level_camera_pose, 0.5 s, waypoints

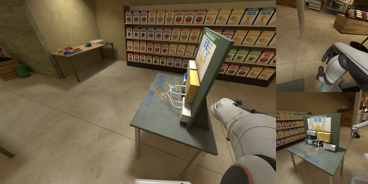R 531 541 251, 29 93 22, 59 1 -81, 11, tips 25 44 154, 25 90 156, 9 62 105, -14 57 93, -30 55 84. Base. Camera 1584, 0 59 81, 100 0 0
R633635313529593522559501419011t500500500i500500500m500500500r500500500l500500500 B500500500

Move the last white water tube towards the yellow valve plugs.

R633635313528593522559501419010t499500500i500500499r500500499 B472341544
